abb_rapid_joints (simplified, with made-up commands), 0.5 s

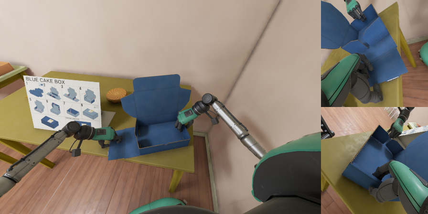R joints 12 36 -6 92 72 -86 -77, 423 -272 43, 4 -1 -100, 12 99 -1, 6, tips 15 36 123, 23 56 124, 6 57 123, -10 43 53, -22 42 51. L joints 41 36 -55 75 93 -60 -74, 468 112 -2, 1 -10 -99, -4 99 -10, 23, tips 16 -20 106, 17 -73 107, 6 -43 75, -10 -40 66, -21 -39 60. Torso joints 313. Base. Head -18 42. Camera 102 -24 592, 67 -23 -70, -31 -95 2
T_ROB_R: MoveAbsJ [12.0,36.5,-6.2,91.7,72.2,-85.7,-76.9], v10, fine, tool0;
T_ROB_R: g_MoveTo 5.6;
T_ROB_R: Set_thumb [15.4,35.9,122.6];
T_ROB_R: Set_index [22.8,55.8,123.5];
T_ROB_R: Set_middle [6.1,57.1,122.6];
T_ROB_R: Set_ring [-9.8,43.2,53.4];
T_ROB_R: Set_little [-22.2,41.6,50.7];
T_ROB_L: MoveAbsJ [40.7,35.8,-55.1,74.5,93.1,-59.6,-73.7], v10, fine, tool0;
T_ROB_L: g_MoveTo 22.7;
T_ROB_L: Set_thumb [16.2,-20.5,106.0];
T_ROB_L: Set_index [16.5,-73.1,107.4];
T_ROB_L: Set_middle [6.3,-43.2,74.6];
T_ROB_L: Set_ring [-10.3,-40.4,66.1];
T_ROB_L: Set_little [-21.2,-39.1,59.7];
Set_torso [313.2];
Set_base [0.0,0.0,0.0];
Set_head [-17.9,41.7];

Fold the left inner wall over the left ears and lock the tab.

T_ROB_R: MoveAbsJ [12.8,35.8,-7.4,88.3,72.0,-85.9,-77.9], v30, fine, tool0;
T_ROB_R: g_MoveTo 0.2;
T_ROB_R: Set_thumb [16.5,48.5,118.3];
T_ROB_R: Set_index [21.8,53.1,122.5];
T_ROB_R: Set_middle [6.1,56.4,122.4];
T_ROB_R: Set_ring [-10.1,43.6,55.8];
T_ROB_R: Set_little [-21.4,41.8,51.7];
T_ROB_L: MoveAbsJ [41.2,35.6,-55.1,75.3,92.7,-59.9,-72.3], v10, fine, tool0;
T_ROB_L: Set_thumb [17.2,-20.9,107.2];
T_ROB_L: Set_index [16.5,-73.2,107.3];
T_ROB_L: Set_middle [6.3,-43.2,74.7];
T_ROB_L: Set_ring [-10.3,-40.4,66.3];
T_ROB_L: Set_little [-21.5,-39.0,60.0];
Set_torso [312.4];
